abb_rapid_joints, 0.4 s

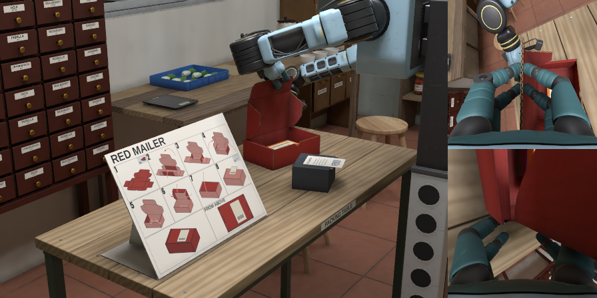R joints 41 32 -57 55 91 -64 -76, 518 -178 42, 0 56 -83, 21 81 55, 44, tips 19 -30 131, 19 30 131, -19 30 131, -19 -31 131. L joints 69 21 -86 90 85 -42 39, 480 -120 247, 11 -71 -69, -90 23 -37, 0, tips 19 6 128, 19 -6 129, -19 -5 129, -19 7 129. Torso joints 813. Base. Camera -545 1693 739, 54 -78 -33, -83 -56 -1
T_ROB_R: MoveAbsJ [41.0,31.9,-56.5,54.8,91.3,-63.9,-75.8], vmax, fine, tool0;
T_ROB_R: g_MoveTo 43.9;
T_ROB_R: Set_thumb [18.6,-30.1,131.1];
T_ROB_R: Set_index [18.6,30.0,130.7];
T_ROB_R: Set_middle [-18.6,30.3,130.6];
T_ROB_R: Set_ring [-18.6,-30.5,130.8];
T_ROB_L: MoveAbsJ [69.2,21.4,-85.8,90.0,84.6,-42.1,39.2], vmax, fine, tool0;
T_ROB_L: g_MoveTo 0.0;
T_ROB_L: Set_thumb [18.6,6.3,128.4];
T_ROB_L: Set_index [18.6,-6.3,129.0];
T_ROB_L: Set_middle [-18.6,-5.2,129.0];
T_ROB_L: Set_ring [-18.6,7.3,129.3];
Set_torso [812.7];
Set_base [0.0,0.0,0.0];

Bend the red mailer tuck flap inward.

T_ROB_R: MoveAbsJ [41.2,31.6,-56.5,54.3,91.3,-64.0,-76.0], vmax, fine, tool0;
T_ROB_R: g_MoveTo 44.4;
T_ROB_R: Set_thumb [18.6,-30.3,131.1];
T_ROB_R: Set_index [18.6,30.3,130.7];
T_ROB_R: Set_middle [-18.6,30.6,130.7];
T_ROB_R: Set_ring [-18.6,-30.9,130.9];
T_ROB_L: MoveAbsJ [54.7,29.6,-85.7,105.6,32.5,-27.0,54.0], vmax, fine, tool0;
T_ROB_L: Set_thumb [18.5,-12.4,117.9];
T_ROB_L: Set_index [18.6,23.3,108.4];
T_ROB_L: Set_middle [-18.6,24.4,107.7];
T_ROB_L: Set_ring [-18.6,-23.5,108.5];
